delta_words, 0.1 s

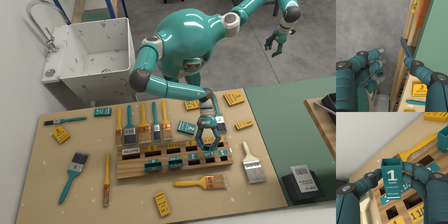R 145 852 273, 4 54 -84, -85 46 26, 28, tips 0 -23 145, 12 23 147, -12 23 147. L 562 833 835, 1 100 1, 22 1 -98, 41, tips 0 29 146, 12 -29 147, -12 -29 147. Base. Camera 1010, -4 88 47, 100 5 0

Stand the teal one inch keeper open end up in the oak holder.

R right 45 up 3 near 13 tipnear 9 ccw 11 tipleft 15 close 15t500507498i500495498m500496499 L right 0 tipaway 0 open 1t500500500i500500500m500500500 B500500500
